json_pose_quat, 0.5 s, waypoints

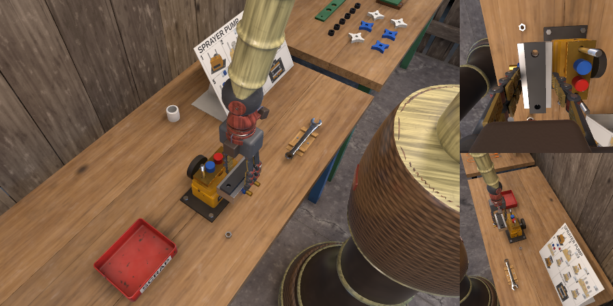R 477 25 161, 0 1 -100, 94 -34 0, 55. Camera 354 503 902, 18 -58 -80, -96 -29 0
{"arm": {"position": [0.477, 0.025, 0.161], "rotation": [0.003, -0.818, -0.575, -0.001], "gripper": 0.055}}

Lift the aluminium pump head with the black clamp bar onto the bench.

{"arm": {"position": [0.437, 0.040, 0.063], "rotation": [0.004, -0.818, -0.575, -0.001], "gripper": 0.046}}
